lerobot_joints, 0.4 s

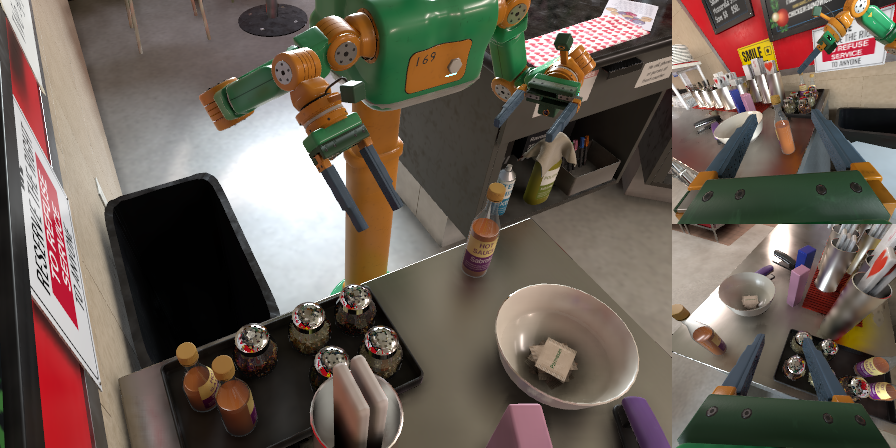R joints 0 73 34 128 -100 78 16, 406 -278 229, 76 19 -62, 26 -97 2, 56. L joints -8 21 19 142 -86 70 -44, 322 55 213, 46 -89 -7, -89 -45 -12, 80. Torso joints 883. Camera 851 -549 760, -62 29 -73, 43 90 -1
{"right_j1.pos": 0.1, "right_j2.pos": 73.3, "right_j3.pos": 33.7, "right_j4.pos": 128.4, "right_j5.pos": -99.9, "right_j6.pos": 77.9, "right_j7.pos": 16.2, "right_grip.pos": 70, "left_j1.pos": -8.2, "left_j2.pos": 20.7, "left_j3.pos": 18.9, "left_j4.pos": 142.0, "left_j5.pos": -86.5, "left_j6.pos": 69.7, "left_j7.pos": -44.4, "left_grip.pos": 100, "t1.pos": 882.9}

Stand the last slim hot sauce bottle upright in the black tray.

{"right_j1.pos": 5.5, "right_j2.pos": 90.5, "right_j3.pos": 20.3, "right_j4.pos": 131.7, "right_j5.pos": -81.8, "right_j6.pos": 59.8, "right_j7.pos": 12.3, "right_grip.pos": 70, "left_j1.pos": -8.2, "left_j2.pos": 20.7, "left_j3.pos": 19.0, "left_j4.pos": 141.9, "left_j5.pos": -86.4, "left_j6.pos": 69.7, "left_j7.pos": -44.4, "left_grip.pos": 100, "t1.pos": 882.9}
